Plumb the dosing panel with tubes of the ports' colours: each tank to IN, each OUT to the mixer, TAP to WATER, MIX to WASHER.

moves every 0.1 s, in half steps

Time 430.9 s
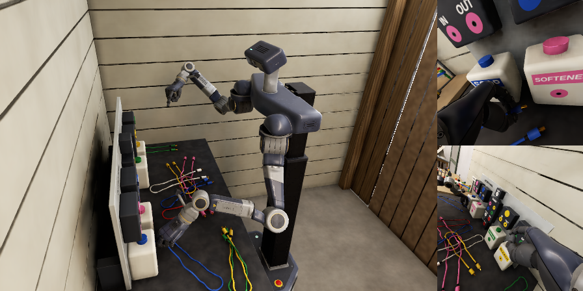C530 R443670652496594466439470426000t533578594i529610621m506541564r490538559l478537554e513683683 L451740468476596515572507569009t516465624i524441626m507442625r491460558l479460553e559714474

L502470499
L502484499
Lr499499499l500499499
hold
hold
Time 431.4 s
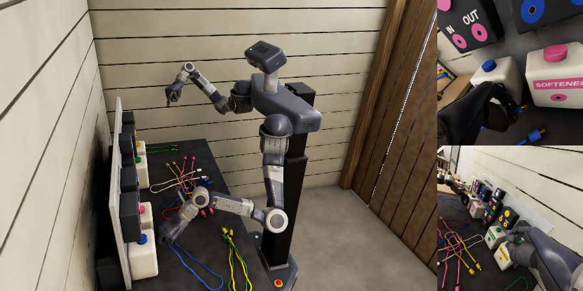C530 R443670652496594466439470426000t533578594i529610621m506541564r490538559l478537554e513683683 L451736468476596515572507569009t516465624i524441626m506442625r490458556l478458551e558713472

L507498499503498497500
L513498497506492495500
L522496495511484491500
L532496494515478487500
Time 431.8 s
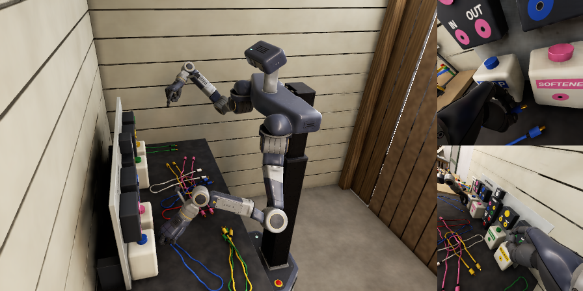C530 R443670652496594466439470426000t533578594i529610621m506541564r490538559l478537554e513683683 L454736467479596518567501574009t516465624i524441626m506442625r490458556l478458551e558713472

L535494491517474486500e492494491
L536496490518472484500
L538496489521472485500t501484495i498509497m500508497r500499500
L536498487522472486500t501485495i498508497m500507497
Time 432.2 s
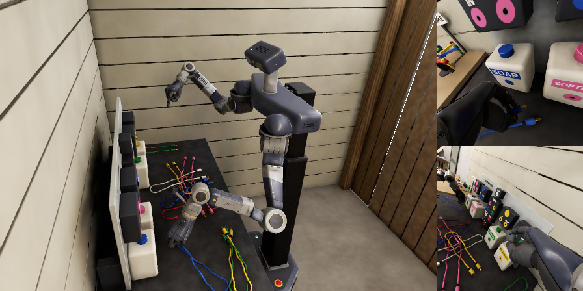C530 R443670652496594466439470426000t533578594i529610621m506541564r490538559l478537554e513683683 L462735466485595528550483585009t515466624i524441626m506442625r490458556l478458551e556712471

L532498485522472489500
L528500484522472489500t501484495
L523502483523472490500
L515504484525472492500
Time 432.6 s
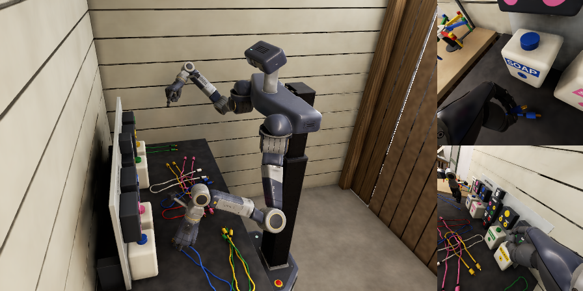C530 R443670652496594466439470426000t533578594i529610621m506541564r490538559l478537554e513683683 L468735463485590541528464589009t515466624i523441626m506442625r490457556l478458551e555712471

L508506485525474492500e489492491
L501508483523474493500e488490489
L497508481523472496500e485494492
L491508484524472498500e483496496
